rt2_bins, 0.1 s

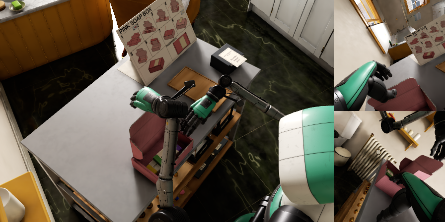R 525 -171 798, 12 37 -92, 5 93 38, 96, tips 15 -12 123, 21 105 124, 4 108 125, -13 107 122, -28 105 102. L 637 -25 1021, 24 -21 -95, -97 3 -26, 36, tips 15 -21 124, 21 -73 126, 4 -73 125, -13 -74 121, -28 -75 109. Base. Camera 172 475 1904, 36 -47 -81, -80 -60 -1

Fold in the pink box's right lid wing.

0 128 128 126 128 128 128 17 128 128 128 128 128 128 128 127 128 128 128 128 128 128 128 128 128 128 128 128 128 159 128 128 128 128 128 128 128 128 128 128 128 128 128 128 128 128 128 128
